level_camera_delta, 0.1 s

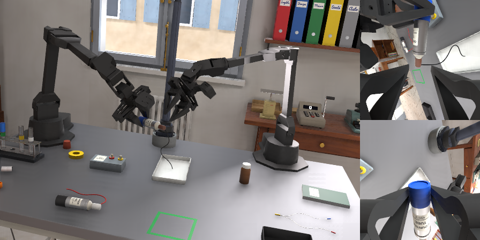R -89 366 1183, 46 79 40, 54 -60 59, 26. L -3 324 1150, -40 70 -59, 50 71 50, 37. Camera 527, 3 28 96, 100 -9 0

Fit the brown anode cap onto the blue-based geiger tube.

R500500500500500500490 L502496503
